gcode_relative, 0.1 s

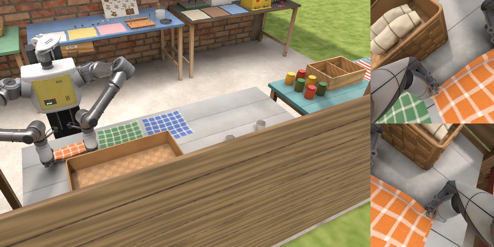R 523 -103 26, -43 0 -90, 90 0 -43, 0, tips 17 42 135, 25 53 135, 9 55 136, -11 51 131. L 521 103 27, -43 0 -90, -90 -1 43, 0, tips 17 -40 135, 25 -53 135, 9 -54 136, -11 -51 131. Base. Camera 1843 96 1188, -71 33 -62, 42 91 0

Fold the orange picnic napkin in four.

T2 G91 G1 X-0.3 Y-0.1 Z-0.5
